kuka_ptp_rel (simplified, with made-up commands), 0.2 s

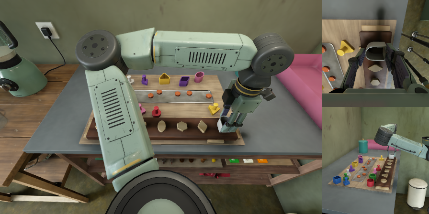R joints -29 109 74 125 66 92 -9, 513 -226 894, 0 0 -100, -100 0 0, 49. Torso joints 571. Base. Head 0 50. Camera 233 0 1297, 65 0 -76, 0 -100 0

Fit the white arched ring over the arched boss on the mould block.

PTP_REL {A1 0.03, A2 -0.15, A3 0.34, A4 0.34, A5 0.31, A6 -0.30, A7 -0.22}
GRIP(46.5)
